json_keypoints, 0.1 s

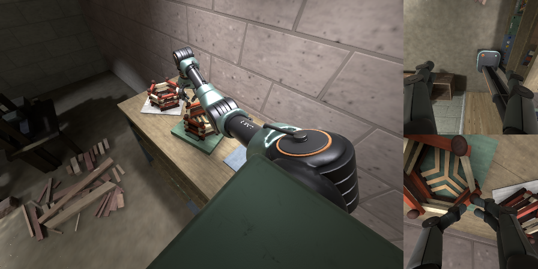R 638 -492 1058, 7 -12 -99, 88 47 0, 12, tips 0 -16 145, 12 13 146, -12 13 146. L 380 352 1342, 0 0 -100, 0 -100 0, 126, tips 0 75 145, 12 -74 147, -12 -74 147. Base. Head -45 50. Camera 109 -55 1583, 45 -45 -77, -71 -71 0
{"right": {"points": [629.8, -477.5, 1176.8, 623.5, -500.1, 1058.0, 651.9, -484.9, 1058.0], "thumb": [0.0, -16.1, 145.2], "index": [11.5, 13.4, 146.3], "middle": [-11.5, 13.1, 146.2]}, "left": {"points": [380.0, 352.3, 1462.2, 379.9, 279.2, 1342.3, 379.9, 425.3, 1342.2], "thumb": [0.0, 75.1, 145.4], "index": [11.5, -74.1, 146.5], "middle": [-11.5, -74.1, 146.5]}, "base": [0.0, 0.0, 0.000], "head": [-0.784, 0.874]}

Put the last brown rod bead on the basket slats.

{"right": {"points": [610.7, -495.0, 1189.2, 594.8, -520.0, 1070.1, 640.6, -495.5, 1070.1], "thumb": [0.0, -24.7, 146.0], "index": [11.5, 23.4, 146.5], "middle": [-11.5, 23.5, 146.8]}, "left": {"points": [380.0, 352.6, 1461.7, 379.7, 279.4, 1341.8, 379.7, 425.5, 1341.6]}, "base": [0.1, 0.1, 0.000], "head": [-0.782, 0.873]}
